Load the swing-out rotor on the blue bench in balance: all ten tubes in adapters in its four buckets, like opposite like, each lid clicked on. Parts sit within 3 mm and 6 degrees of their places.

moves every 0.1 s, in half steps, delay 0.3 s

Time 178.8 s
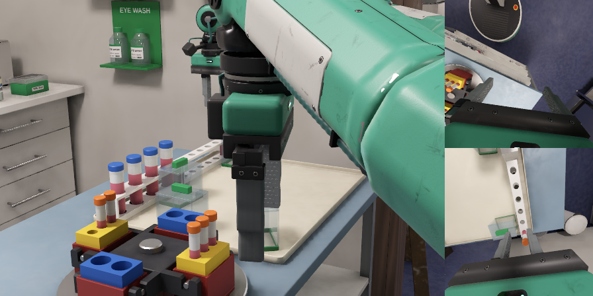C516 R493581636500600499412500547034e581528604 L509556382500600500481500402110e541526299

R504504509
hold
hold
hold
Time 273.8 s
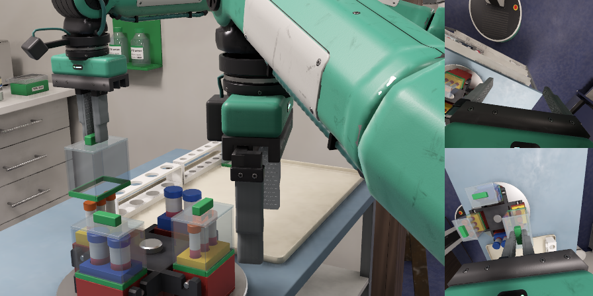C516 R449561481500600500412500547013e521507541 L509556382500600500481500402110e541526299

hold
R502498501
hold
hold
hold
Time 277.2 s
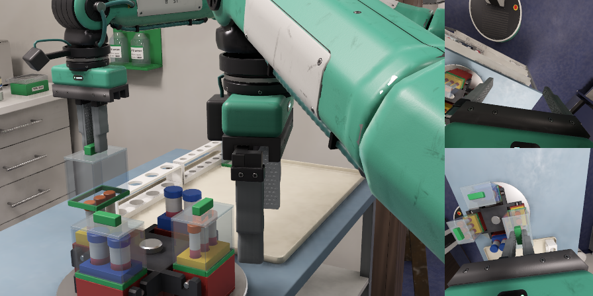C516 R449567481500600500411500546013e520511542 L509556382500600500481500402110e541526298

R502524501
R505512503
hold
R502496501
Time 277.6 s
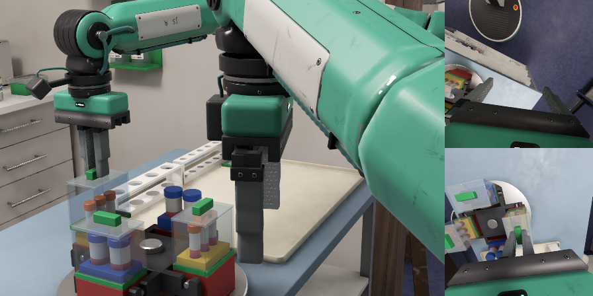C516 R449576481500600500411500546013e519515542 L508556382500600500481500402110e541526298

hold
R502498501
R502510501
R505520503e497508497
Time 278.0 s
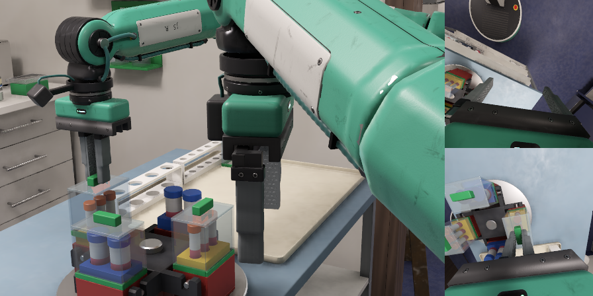C516 R449577481500600500411500546013e519515542 L509556382500600500481500402110e541526298

R504524501e497510497
R502520501e497510497
R502520501
R502528501
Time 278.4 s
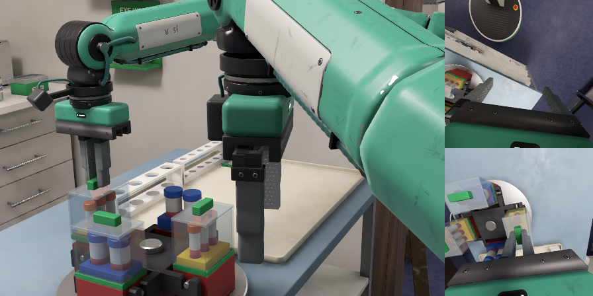C516 R449581481500600500411500546013e519516542 L509556382500600500481500402110e541526299

R502530501
R502528501
hold
hold
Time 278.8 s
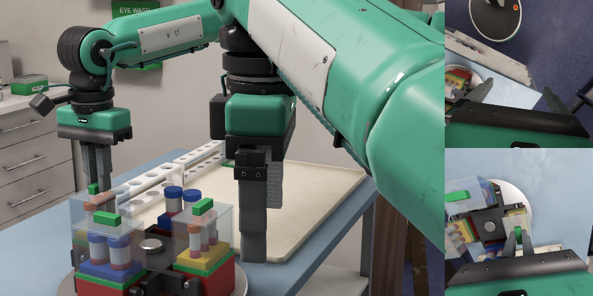C516 R449581481499600500411500546013e519516542 L509556382500600500481500402110e541525299

R502520501
R502510501
R502502501
R502494501500500500500
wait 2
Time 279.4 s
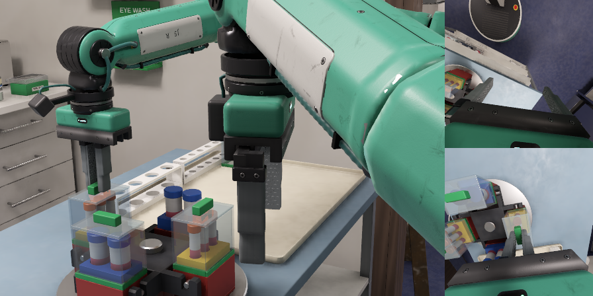C516 R449581481500600500411500546013e519516542 L508556382500600500481500402110e540526299

R504494501
hold
hold
R502496501
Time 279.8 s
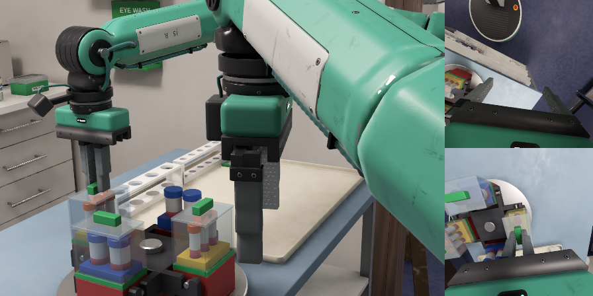C516 R449581481500600500411500546013e519516542 L508556382500600500481500402110e541526298

R502498501500500500511
hold
hold
hold
hold
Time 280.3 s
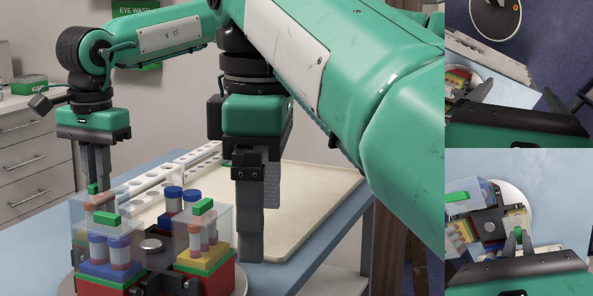C516 R449581481500600500411500546024e519516542 L509556382500600500481500402110e541525298

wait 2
R510472514499504502500
R516450531499510502500
R526454564500518500500
R538478588500526498500
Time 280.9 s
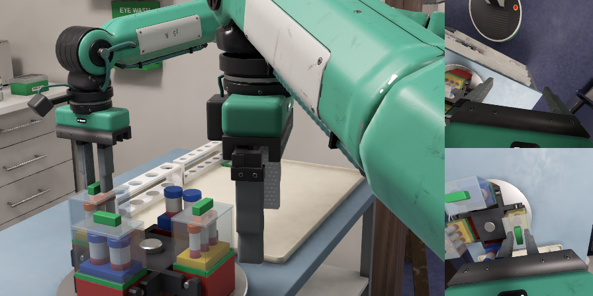C516 R449581481500600500411500547024e519515543 L509556382500600500481500402110e541526298

R541496603500530500500
R542506605500530500500e548494579
R542510605500530500500
R544508605500532500503
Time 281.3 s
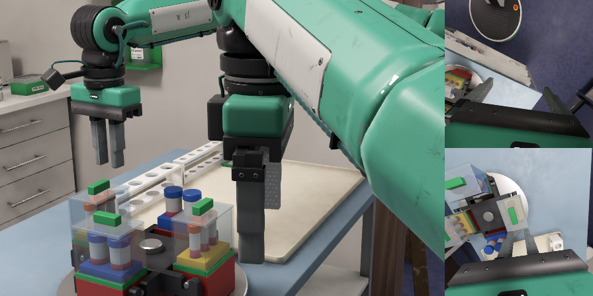C516 R456573498499600499421499561024e527511558 L509556382500600500481500402110e541526298

R544510605501532498500
R544510605501530498500
R541512603500530500500
R542510605500532500500e564508559
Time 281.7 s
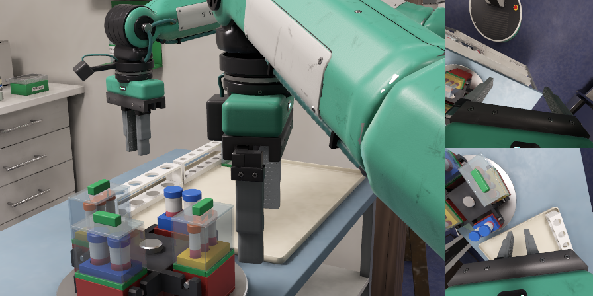C516 R463575517499600499435499576027e539511574 L509556382500600500481500402110e541526298

R544510605500532500500e562504551
R543510603500530500500
R543510603502530500500
R544510605501530498500
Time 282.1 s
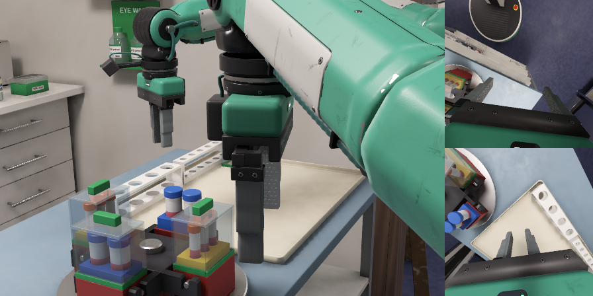C516 R471578539499600500453500589027e553513587 L509556382500600500481500402110e541526298

R543510603500530498500
R543510603500532500500
R543510603500532500500e558512529
R543510603502530500500e558510525
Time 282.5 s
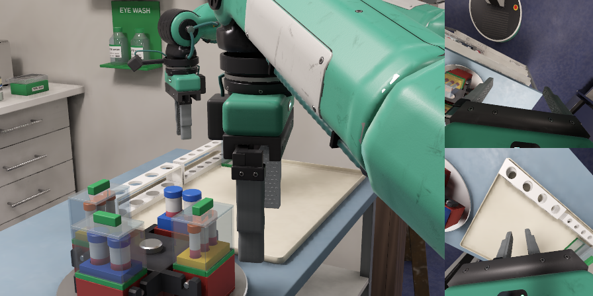C516 R480581560500600500474500596027e567516597 L509556382500600500481500402110e541526298

R543510603502530500500e555512522
R543510603500532500500
R543508601500532500500
R543510601500530500500
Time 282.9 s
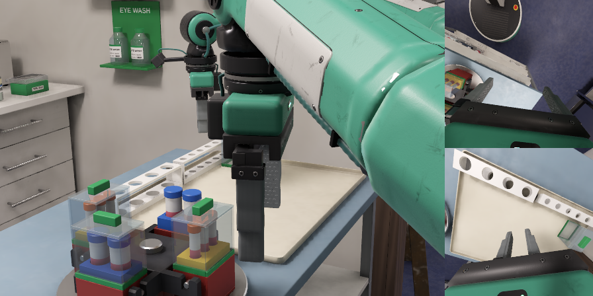C516 R488583581500600500496500600027e580519603 L509556382500600500481500402110e541526298

R543510601502530500500
R543510603502530500500
R543510601500530500500e531510507
R541510595500530500500e524506505
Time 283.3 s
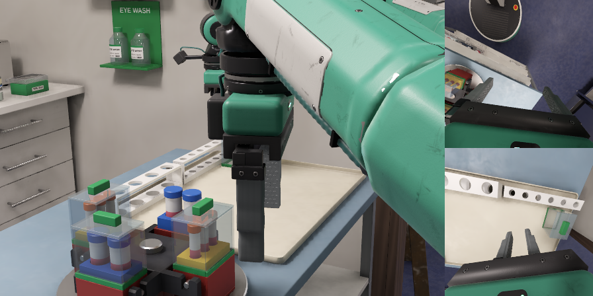C516 R497586603500600499519501598027e591523606 L509556382500600500481500402110e541526298

R532514574502524500500e515506503
R522518548502516500500e504506501
R512514524
R506506509
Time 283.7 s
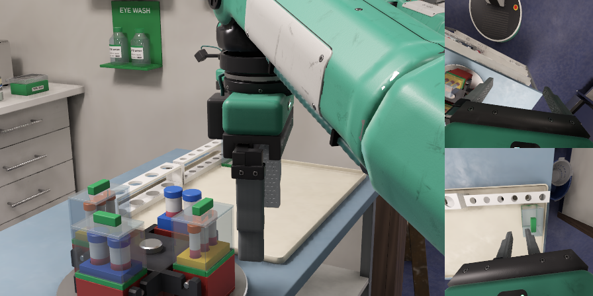C516 R505588624500600499540501592027e597525608 L509556382500600500481500402110e541526298

hold
hold
R502498500500502500500
R502498500
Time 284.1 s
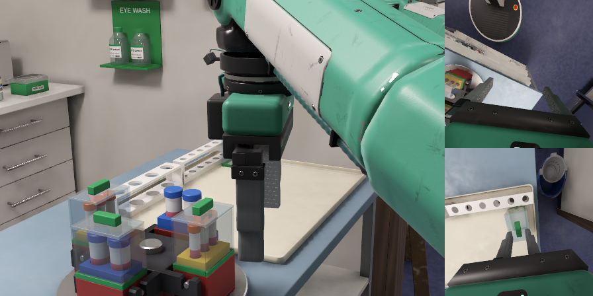C516 R507591629500600500544500590027e597526608 L509556382500600500481500402110e541526299

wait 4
R501496496
R501496494
hold
hold
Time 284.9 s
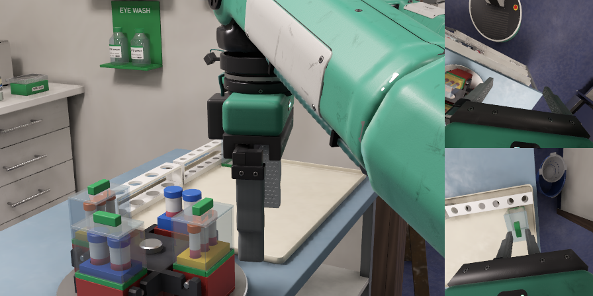C516 R507591629500600500545500590027e597526608 L509556382500600500481500402110e541526299

hold
R505516495
R506532492500498500500
R504538493
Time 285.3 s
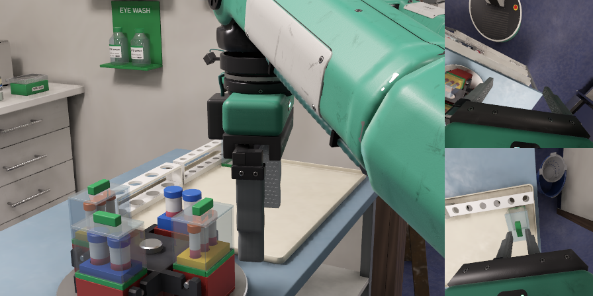C516 R507591628500600500545500590027e597526608 L509556382500600500481500402110e541526299

R501530496
R501518498
hold
hold
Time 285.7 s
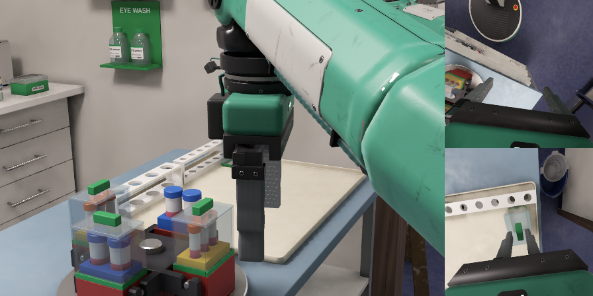C516 R507598627500600499544500590027e597528608 L509556382500600500481500402110e541526299

R502496500500500502473
hold
hold
hold
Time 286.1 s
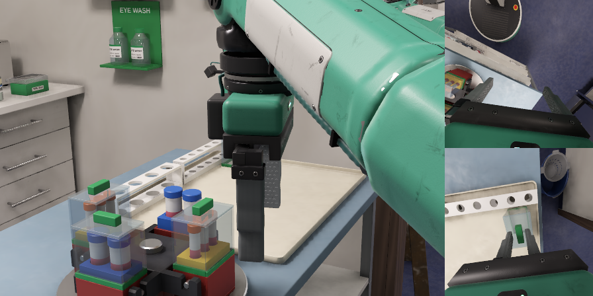C516 R508599627500600500544501590015e597528608 L509556382500600500481500402110e541526299

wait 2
R496478476
R492462449
R487456419502502500500
R484462399
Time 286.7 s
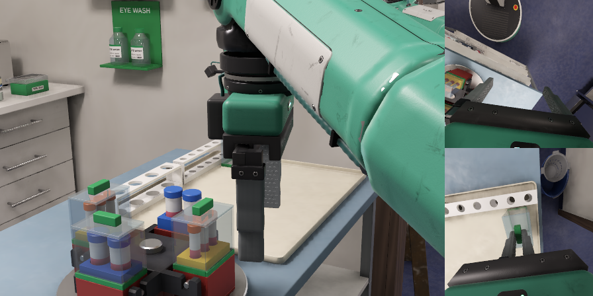C516 R508599627500600499544501590013e597528608 L509556382500600500481500402110e541526299

R480464390e478482495
R479466388e471474492
R482466389
R482466389
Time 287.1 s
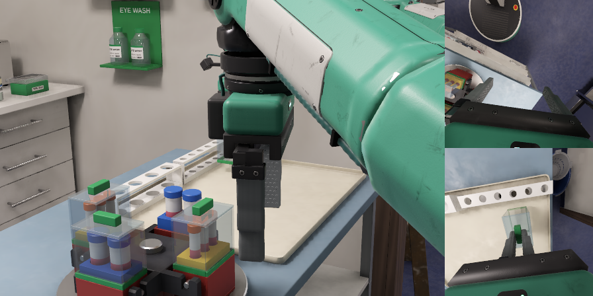C516 R504591610499600501545500590013e596525607 L509556382500600500481500402110e541526299

R480466390
R480466390498502500500
R480466390e448472482
R482466389e443468477
